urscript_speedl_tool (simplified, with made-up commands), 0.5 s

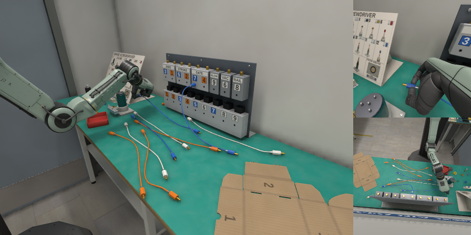R -227 366 1116, -35 87 36, 70 -2 71, 2, tips 22 40 128, 24 69 130, 8 53 76, -14 51 68. Base. Camera 1194, -2 41 91, 100 5 0

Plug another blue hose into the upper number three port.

speedl(in_tool([0.110, -0.048, -0.051, -0.42, -0.08, 0.60]), a=5)
rq_move(255)
set_thumb([0.001, 0.005, -0.002])
set_index([0.001, -0.005, 0.000])
set_middle([0.000, 0.002, -0.002])
set_ring([0.000, 0.000, 0.000])
set_base([0.000, 0.000, 0.000])
